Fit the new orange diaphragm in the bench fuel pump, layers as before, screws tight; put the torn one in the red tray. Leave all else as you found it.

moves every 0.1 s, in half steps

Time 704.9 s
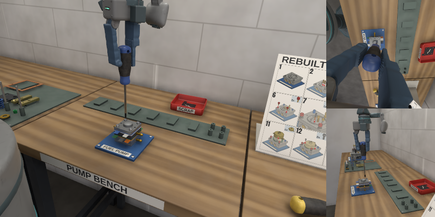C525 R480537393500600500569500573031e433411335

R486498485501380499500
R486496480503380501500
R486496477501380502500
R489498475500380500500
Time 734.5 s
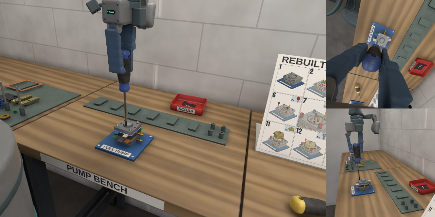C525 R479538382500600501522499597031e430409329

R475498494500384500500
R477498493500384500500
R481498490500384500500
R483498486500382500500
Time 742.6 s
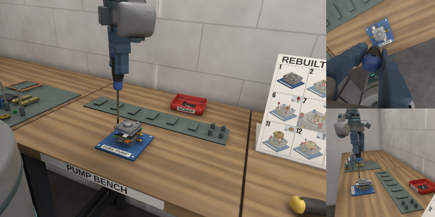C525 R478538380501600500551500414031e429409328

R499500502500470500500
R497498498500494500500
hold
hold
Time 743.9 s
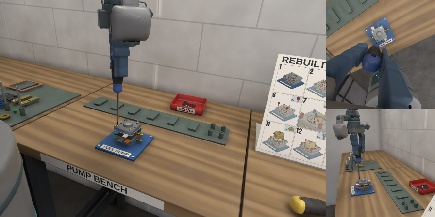C525 R477540379501600501526500404031e429409328

R484502491499626502500
R482502495500626502500
R482502499500628502500
R482502503501628502500
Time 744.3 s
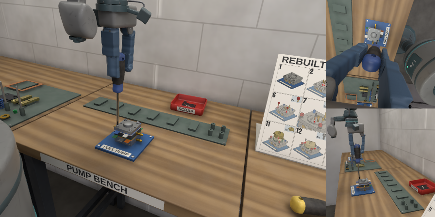C525 R474540378501600500441500419031e427408327

R483502507501628504500
R486502509503628503500
R489502512502626501500
R492502514502626501500
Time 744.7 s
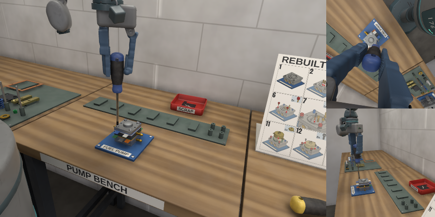C525 R471540380500600499400500496031e427408328

R497502516502628502500
R501502516502628502500
R504502516502628499500
R507502513502626499500
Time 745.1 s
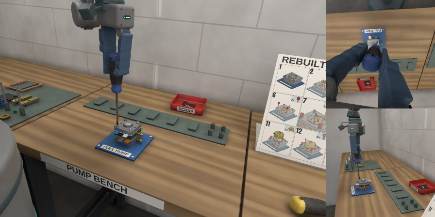C525 R471540383499600499427500568031e428409330

R511502512501626498500
R514502508501628498500
R515502504501628498500
R516502501500628498500
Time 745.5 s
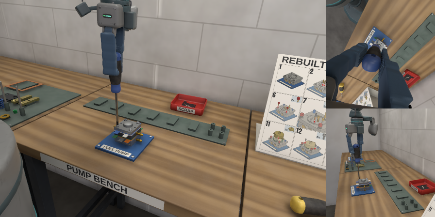C525 R473540385498600500519500598031e430410331

R516502497500626498500
R517502493498626496500
R513500491498620497500
R509500492499578499500
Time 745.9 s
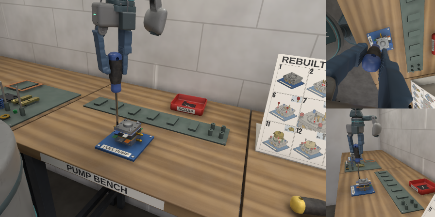C525 R476540385499600501587501548031e431410331

R503500495499532497500
hold
R499500497499500497500
hold
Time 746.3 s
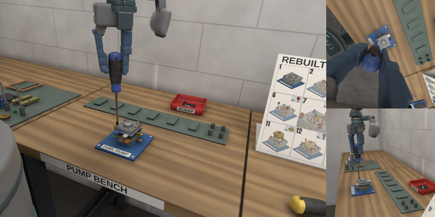C525 R477540384499600501593500535031e431410331

hold
R500494496
R499486497499490497500
R492486499499450497500
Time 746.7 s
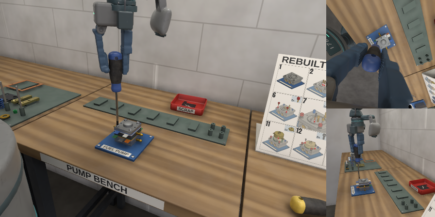C525 R477540384499600501593500536031e431410331

R485492505501404498500
R480498503501378498500
R480498501500374500500
R482496496500376500500
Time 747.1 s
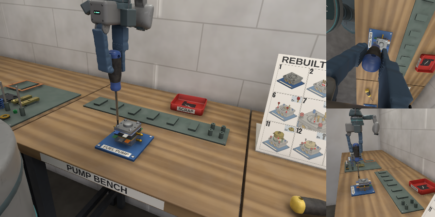C525 R474539385501600500541500591031e429409330

R482496493503376501500
R484498489502374502500
R486498486500374500500
R490498483500374500500
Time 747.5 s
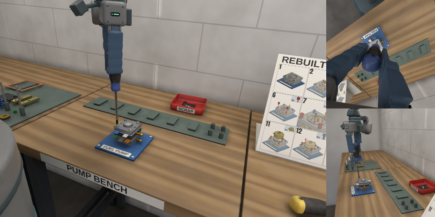C525 R471538383500600500455500589031e427408328

R493498483500374500500
R498498480501374498500
R501496482502374499500
R505496482500374500500
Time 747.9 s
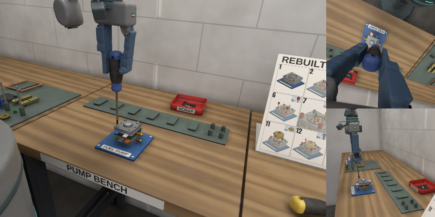C525 R471539380500600500405500531031e426408326

R507498486500374498500
R512498488500374498500
R513498491500372498500
R514498494501372498500
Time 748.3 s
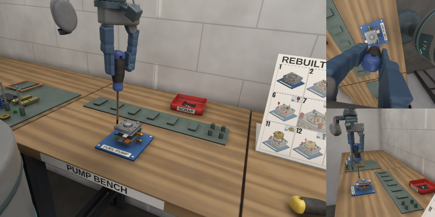C525 R473538378500600500423500436031e427408326

R514498499501374498500
R515496504500374497500
R513496505501374497500
R512498508502374498500
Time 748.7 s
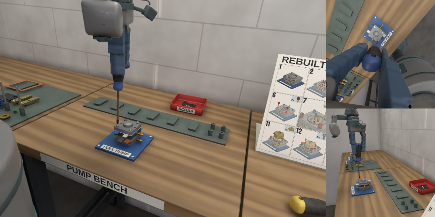C525 R476538378500600500491500400031e428408327

R510498510502382498500
R506498508501422498500
hold
hold
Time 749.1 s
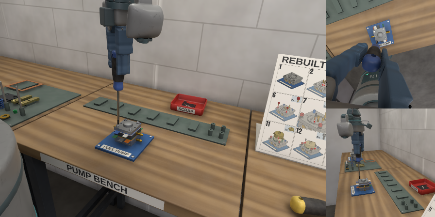C525 R478539380500600500556500417031e430409328

R497496498502500501500
hold
hold
R497498498
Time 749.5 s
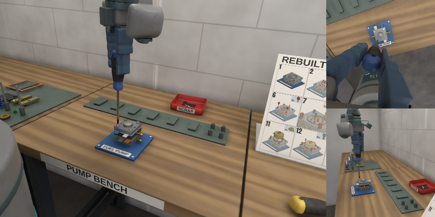C525 R478538380500600500556500417031e430409328

R495500497
R495506497
R495510497500506500500
R493506493500548500500
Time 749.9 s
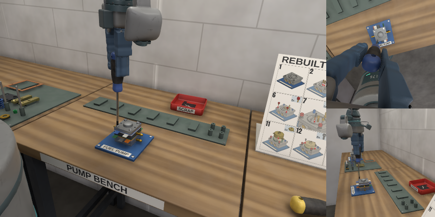C525 R478540380500600501552500415031e430409329

R489504488499596502500
R485502490499622502500
R484502491498626501500
R480502495498626502500
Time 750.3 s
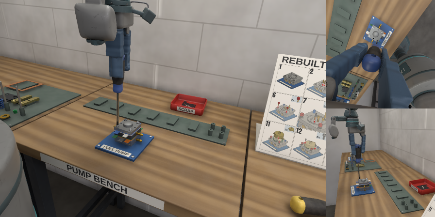C525 R475540378501600500482500402031e428408327

R482502499500628502500
R482502503501628502500
R483502507500628503500
R485502511500626503500
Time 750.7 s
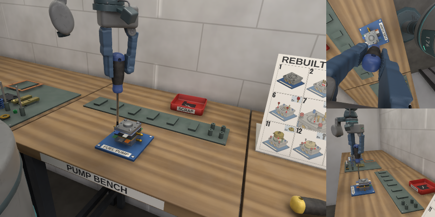C525 R472540379501600499407500463031e427408327

R489502512502626501500
R492502514504628501500
R497502516502628500500
R501502516502628500500
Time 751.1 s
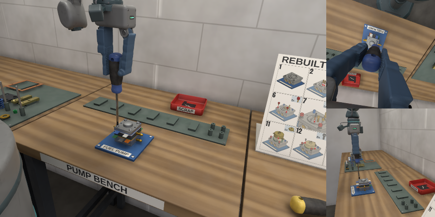C525 R470540382500600498413501550031e427409329

R504502516502626499500
R508502511502626499500
R512502511501628499500
R514502508501628498500
